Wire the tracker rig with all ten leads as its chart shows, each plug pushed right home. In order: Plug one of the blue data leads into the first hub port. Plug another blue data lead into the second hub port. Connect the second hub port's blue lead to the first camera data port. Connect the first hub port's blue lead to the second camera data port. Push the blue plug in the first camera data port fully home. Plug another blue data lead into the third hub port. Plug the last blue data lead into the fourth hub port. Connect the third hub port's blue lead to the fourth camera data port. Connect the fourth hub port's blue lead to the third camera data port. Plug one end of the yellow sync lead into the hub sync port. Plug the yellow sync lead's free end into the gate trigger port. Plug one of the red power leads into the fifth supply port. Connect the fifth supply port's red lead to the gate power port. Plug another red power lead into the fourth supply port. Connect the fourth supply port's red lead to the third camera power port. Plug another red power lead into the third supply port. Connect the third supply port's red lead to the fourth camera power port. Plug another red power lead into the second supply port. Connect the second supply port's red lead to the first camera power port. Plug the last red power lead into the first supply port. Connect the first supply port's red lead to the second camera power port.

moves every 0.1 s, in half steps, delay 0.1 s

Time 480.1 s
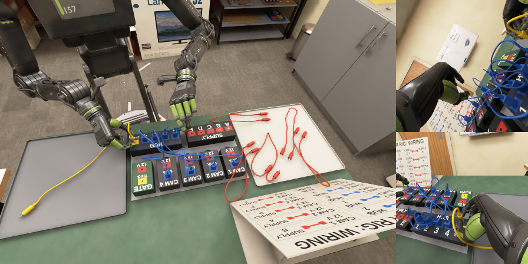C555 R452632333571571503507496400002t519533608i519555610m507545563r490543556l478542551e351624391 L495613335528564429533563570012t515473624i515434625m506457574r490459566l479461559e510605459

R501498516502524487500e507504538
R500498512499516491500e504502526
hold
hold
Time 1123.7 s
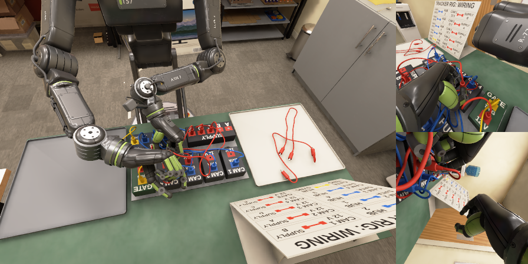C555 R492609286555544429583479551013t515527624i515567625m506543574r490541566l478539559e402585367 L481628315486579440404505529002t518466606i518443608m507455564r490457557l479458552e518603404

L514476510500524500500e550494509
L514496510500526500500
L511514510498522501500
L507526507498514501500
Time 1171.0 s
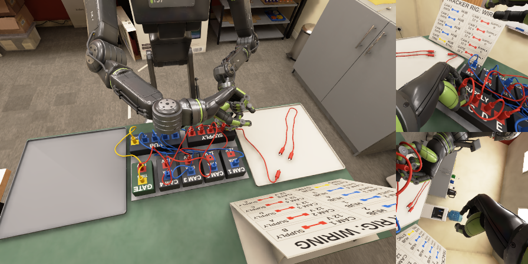C555 R539592331592531475532479592013t515527624i515567625m506543574r490541566l478539559e436583372 L529636350456559432417503556002t519467607i518445610m506455563r490457556l478458551e565618464

hold
L498500501503500498500
L499500503509500495500
L500500504509500492500
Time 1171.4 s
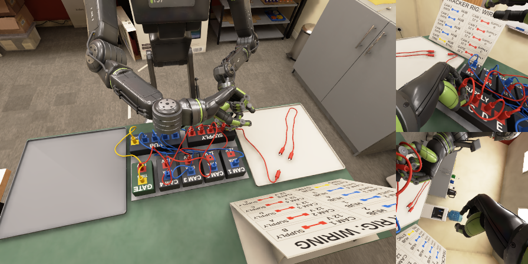C555 R539592331592531475532479592013t515527624i515567625m506543574r490541566l478539559e436583372 L529636350457561433417503556002t519467607i519445610m506455563r490457556l478458551e565618463

L500500504507500493500
L499498503509500495500
L499498503510500494500
L499498503509500492500
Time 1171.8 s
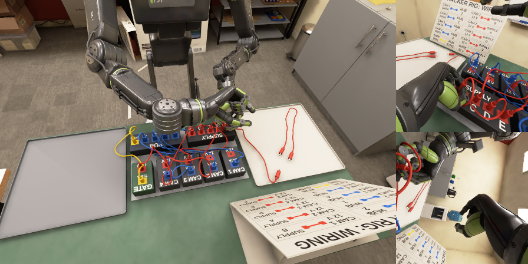C555 R539592331592531475532479592013t515527624i515567625m506543574r490541566l478539559e436583372 L530637350460566437417503556002t519467607i519445610m506455563r490457556l478458551e566618461

L499498503507500493500
L499498503509500495500
L498498504509500495500
L499496503504500495500
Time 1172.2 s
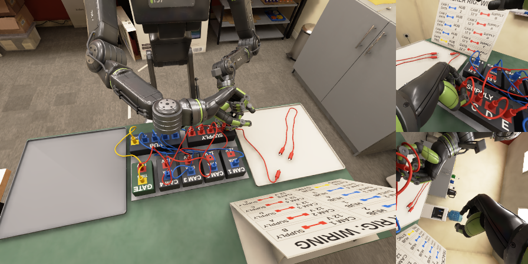C555 R539592331592531475532479592013t515527624i515567625m506543574r490541566l478539559e436583372 L530637351464573442417503556002t519467607i519445610m506455563r490457556l478458551e566617458

hold
hold
L498498501500500500500
hold
hold
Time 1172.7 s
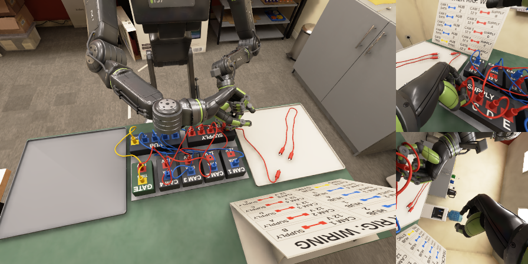C555 R539592331592531475532479592013t515527624i515567625m506543574r490541566l478539559e436583372 L530637351465574443417504556002t519467607i519445610m506455563r490457556l478458551e566617458

L498496501
hold
hold
hold
L498498501495500503500
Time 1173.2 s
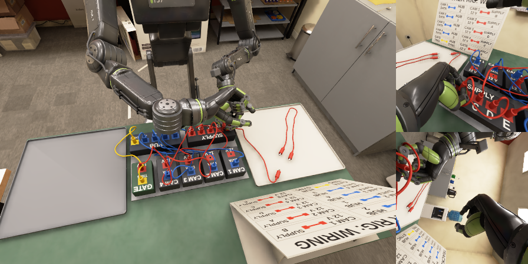C555 R539592331592531475532479592013t515527624i515567625m506543574r490541566l478539559e436583372 L530637351465574443417504556002t519467607i519445610m506455563r490457556l478458551e566617458

L497498499490502506500e509496511
L496498498482504513500
L493498497478506518500
L491498496479508515500
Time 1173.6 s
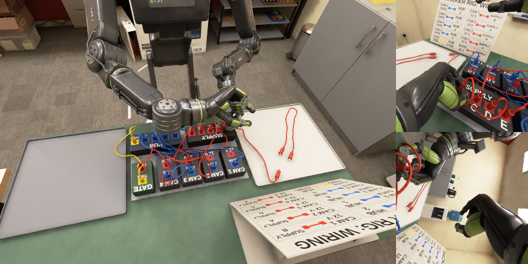C555 R539592331592531475532479592013t515527624i515567625m506543574r490541566l478539559e436583372 L529636350458565437418503558002t519467607i519445610m506455563r490457556l478458551e567617462

L490498495484508512500
L486498492493506507500
L485500491497504502500
L484500489498504501500
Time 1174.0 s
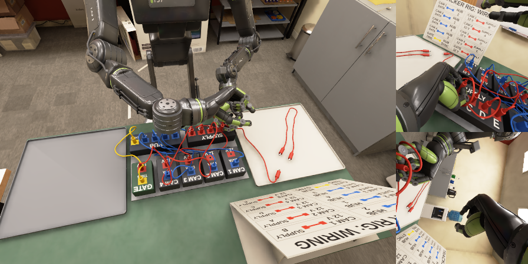C555 R539592331592531475532479592013t515527624i515567625m506543574r490541566l478539559e436583372 L528636349451556434421503561002t519467607i519445610m506455563r490457556l478458550e567617464

L485500491500504500500
L487502494500504500500t499491495
L489502497
hold
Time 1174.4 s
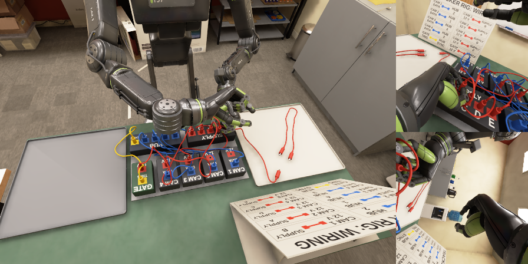C555 R539592331592531475532479592013t515527624i515567625m506543574r490541566l478539559e437583372 L525636347449556435423503563002t519467607i519445610m506455563r490457556l478458550e566617461

L496500500
hold
hold
hold
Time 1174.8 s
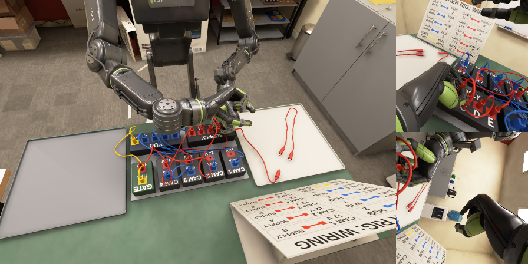C555 R539592331592531475532479592013t515527624i515567625m506543574r490541566l478539559e437583372 L524636346449556435423503564002t518467607i519445610m506455563r490457556l478458550e566617461

hold
hold
hold
hold
hold
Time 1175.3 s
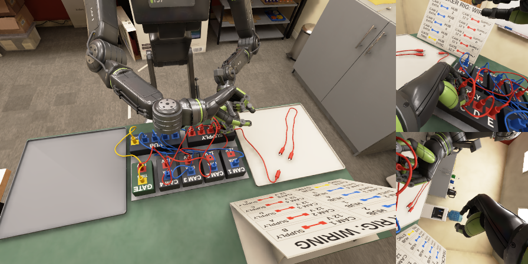C555 R539592331592531475532479592013t515527624i515567625m506543574r490541566l478539559e436583372 L524636346449556435423503564002t518467607i519445610m506455563r490457556l478458550e566617461

hold
hold
hold
hold
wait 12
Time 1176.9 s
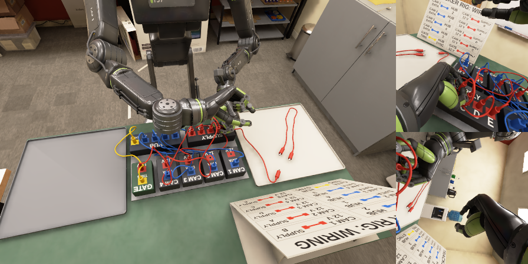C555 R539592331592531475532479592013t515527624i515567625m506543574r490541566l478539559e436583372 L524636346449556435423503564002t518467607i519445610m506455563r490457556l478458550e566617461

hold
hold
hold
hold
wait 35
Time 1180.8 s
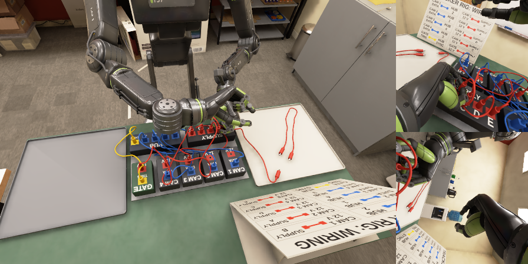C555 R539592331592531475532479592013t515527624i515567625m506543574r490541566l478539559e436583372 L524636346449556435423503564002t518467607i519445610m506455563r490457556l478458550e566617461

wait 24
L498498501
L501494502500496500500
L507490500500486500500
L512488497498478501500e471514499
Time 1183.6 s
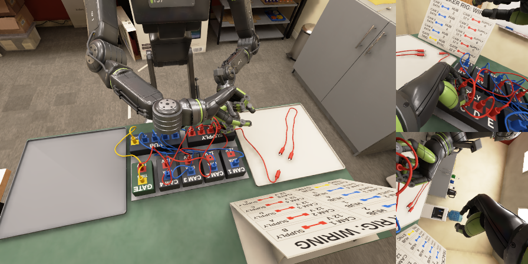C555 R539592331592531475532479592013t515527624i515567625m506543574r490541566l478539559e436583372 L525635346450556434421503562002t518467607i519445610m506455563r490457556l478458551e565618461

L518492496498472501500e460518496
L522494494500466500500e449520494
L524496492500462500500e442520489
L523498491500462500500
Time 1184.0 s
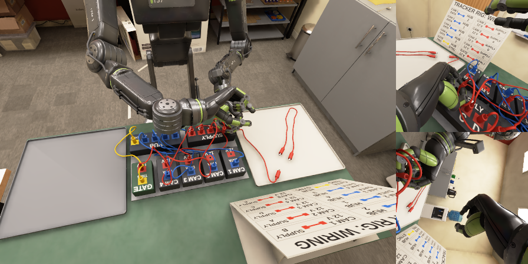C555 R539592331592531475532479592013t515527624i515567625m506543574r490541566l478539559e436583372 L530634345466556424410503543002t518467607i519445610m506455563r490457556l478458551e557621460

L520502490500464500500
L517502489499464498500e458506470
L516502492499468498500e482500464
L513504494500476500500e496496467
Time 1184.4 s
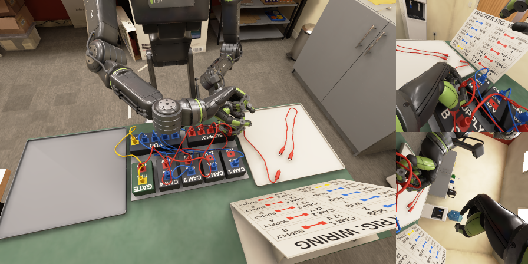C555 R539592331592531475532479592013t515527624i515567625m506543574r490541566l478539559e436583372 L536635342488556418401503516002t518467607i519445610m506455563r490457556l478458551e546624456

L508508497500484500500e504496476
L503510501e509496488
L500508504e508498497
L500510507
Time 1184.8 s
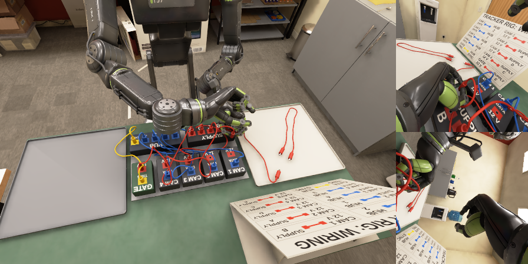C555 R539592331592531475532479592013t515527624i515567625m506543574r490541566l478539559e436583372 L538636341496556417400503507002t518467607i519445610m506455563r490457556l478458550e546623451

hold
L497506507
L497504507504500500500e504498495
L496504505509500499500e509496488
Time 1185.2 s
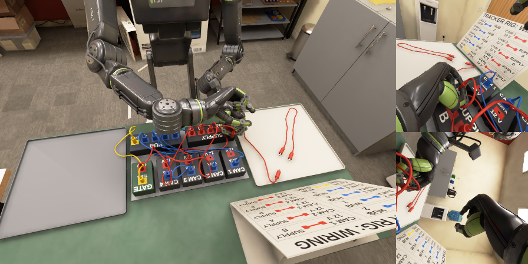C555 R539592331592531475532479592013t515527624i515567625m506543574r490541566l478539559e436583372 L538637342496558418400504507002t518467607i518445610m506455563r490457556l478458551e547623451

L497502502510500501500e510494482
L498500504512498500500
L498498504511498498500e504496483
L498496504511500498500
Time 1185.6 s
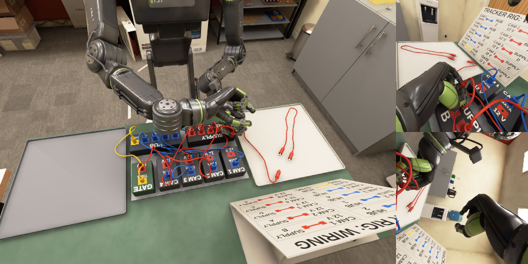C555 R539592331592531475532479592013t515527624i515567625m506543574r490541566l478539559e436583372 L538638343497564424400504507002t518467607i519445610m506455563r490457556l478458551e549622448

L498496504512500500500
L498494504513500499500
L498494504513500499500
L499496506511500498500
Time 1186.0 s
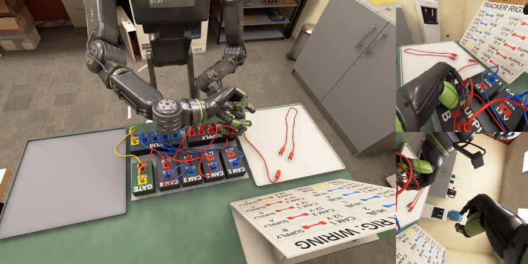C555 R539592331592531475532479592013t515527624i515567625m506543574r490541566l478539559e436583372 L538638343497571429400504507002t518467607i519445610m506455563r490457556l478458551e549622446

L499496506511500498500
L499496506512500500500
L499496503509500499500
hold
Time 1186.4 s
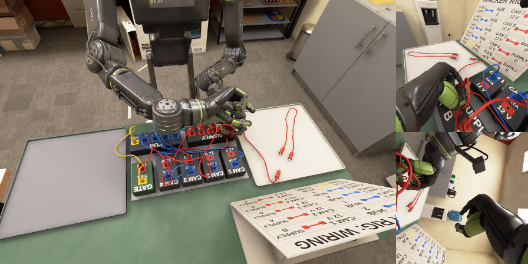C555 R539592331592531475532479592013t515527624i515567625m506543574r490541566l478539559e436583372 L538638344498577436400504508002t518467608i519445610m506455563r490457556l478458551e548621443

hold
hold
hold
L500498500500506500500
L502498499500514500500
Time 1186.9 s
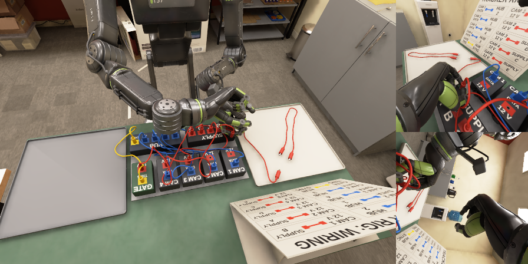C555 R539592331592531475532479592013t515527624i515567625m506543574r490541566l478539559e436583372 L538638343497577436401504509002t518467608i519445610m506455563r490457556l478458551e548621443

L502498496500522500500
L503498493500530500500
L503500493500536500500e555486513
L501500494500536500500
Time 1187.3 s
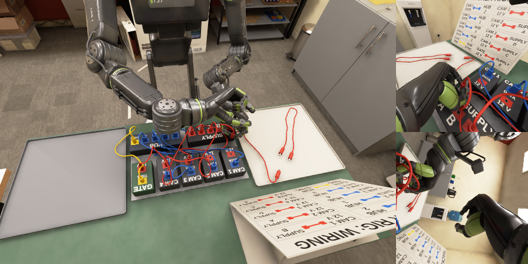C555 R539592331592531475532479592013t515527624i515567625m506543574r490541566l478539559e436583372 L538638342484577438405504530002t518467608i518445610m506455563r490457556l478458551e557619446

L500500496502536499500
L499502498502536499500
L499504498502536499500
L497504499502536499500e553470502
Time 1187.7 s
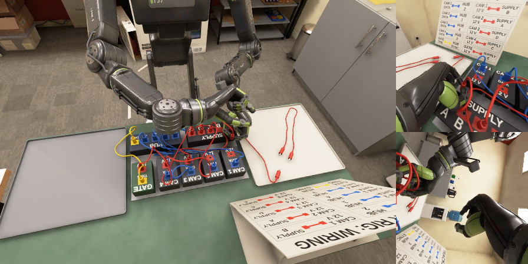C555 R539592331592531475532479592013t515527624i515567625m506543574r490541566l478539559e436583372 L538639341470578445415504552002t518468608i518445610m506455563r490457556l478458551e565616448

L496502498502534499500
L493500497502530499500
L486500497500522500500
L479500497500514500500
